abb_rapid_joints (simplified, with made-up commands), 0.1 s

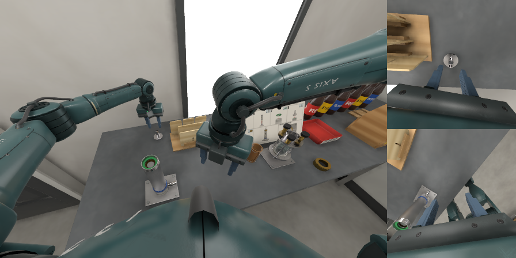R joints 115 25 -103 127 -73 75 121, 296 -50 235, 1 0 -100, -40 -92 0, 66. L joints 79 30 -87 61 83 -83 40, 587 229 95, 0 1 -100, -14 99 1, 40. Torso joints 420. Base. Head 3 45. Camera 111 4 551, 71 4 -70, 5 -100 0
T_ROB_R: MoveAbsJ [115.4,24.9,-103.1,127.3,-72.9,75.0,121.1], v10, fine, tool0;
T_ROB_R: g_MoveTo 66.0;
T_ROB_L: MoveAbsJ [78.9,29.9,-87.2,61.2,82.6,-83.3,39.7], v10, fine, tool0;
T_ROB_L: g_MoveTo 40.4;
Set_torso [419.9];
Set_base [0.0,0.0,0.0];
Set_head [3.0,44.7];

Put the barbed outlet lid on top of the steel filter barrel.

T_ROB_R: MoveAbsJ [114.1,35.6,-105.5,133.1,-76.5,76.6,108.3], v500, fine, tool0;
T_ROB_R: g_MoveTo 81.5;
T_ROB_L: MoveAbsJ [79.0,30.0,-87.2,61.3,82.6,-83.3,39.8], v10, fine, tool0;
Set_base [0.0,-0.1,0.0];
